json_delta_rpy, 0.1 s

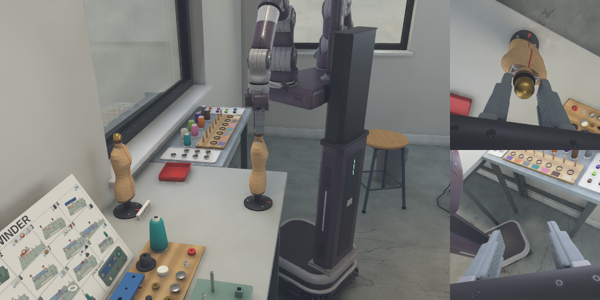R 232 -374 343, 21 73 -65, 96 -28 -2, 60. L -120 545 291, -1 0 -100, -74 68 1, 36. Base. Camera -901 1478 756, 65 -64 -41, -71 -70 -3

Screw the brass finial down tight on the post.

{"left": {"rotation": {"roll": -0.2, "pitch": -0.2, "yaw": 11.5}}}
